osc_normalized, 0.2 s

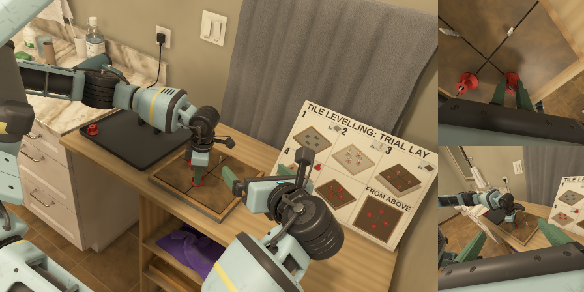R 541 -314 324, 23 92 -31, 97 -26 -4, 110. L 593 -22 46, 0 0 -100, -54 -84 0, 20. Base. Camera 168 -695 752, 47 66 -59, 85 -50 13

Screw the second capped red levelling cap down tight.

[0.000, 0.000, 0.000, 0.000, 0.000, 0.000, -1.00, 0.001, 0.000, 0.000, 0.004, 0.013, -0.653, 0.99, 0.000, 0.000, 0.000]
